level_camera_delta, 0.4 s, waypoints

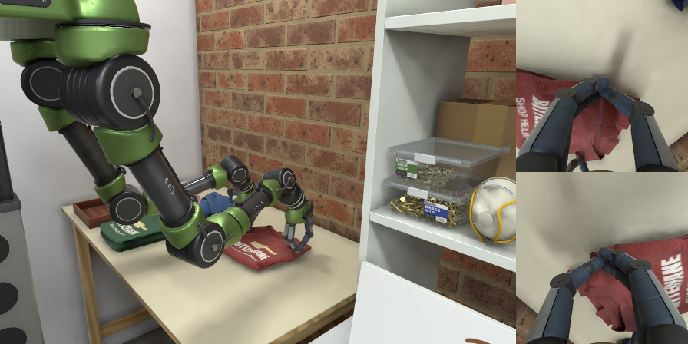R 123 548 1086, 0 100 0, -90 0 -43, 0, tips 0 -6 145, 12 5 147, -12 7 146. L -37 549 1250, 0 100 0, 60 0 80, 0, tips 0 4 144, 12 2 144, -12 -7 146. Base. Camera 587, 0 27 96, 100 0 0

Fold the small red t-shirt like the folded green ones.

R494485495500500500500t500532478i500474484m500476487 L494485494500499500501t500473482i500518489m500522488 B500500500
